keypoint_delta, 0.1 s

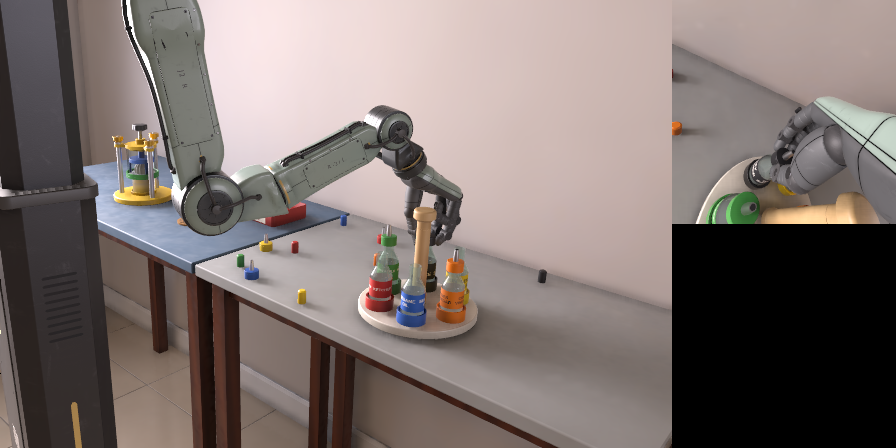R 199 431 1208, 0 100 1, 88 0 47, 20, tips 20 36 148, 31 74 149, 7 75 148, -13 52 68. Base. Camera 561, 1 32 95, 100 -4 0

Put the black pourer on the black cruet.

R500505501510500504485501491t501509498i499496499m500496499r500500500 B500500500
